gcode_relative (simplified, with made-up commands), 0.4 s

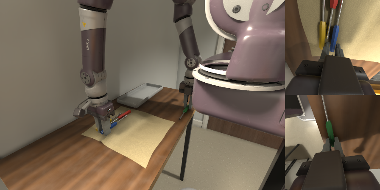R 249 -178 15, -1 0 -100, 99 10 -1, 16. L 434 207 14, 1 -4 -100, -100 -7 0, 22. Base. Camera 42 458 351, 57 -72 -40, -79 -62 -1

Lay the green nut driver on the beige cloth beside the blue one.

T1 G91 G1 X1.1 Y0.5 Z16.5 A0.0 B0.0 C0.0 S0.0
T2 G91 G1 X-0.2 Y-0.3 Z8.1 A0.0 B0.0 C0.0 S22.1
